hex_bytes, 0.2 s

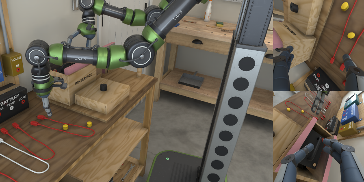R -263 411 1141, -42 70 -57, -83 -56 -8, 24, tips 0 -21 146, 12 21 147, -12 20 146. L -295 524 897, 8 76 64, -10 64 -76, 126, tips 0 75 145, 12 -74 147, -12 -74 147. Base. Camera 642, 3 47 88, 100 -7 0

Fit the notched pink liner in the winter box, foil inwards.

76277577684F8174F6CF0800800800800800800800800800800800800800800800000800800800800800800800800800800800800
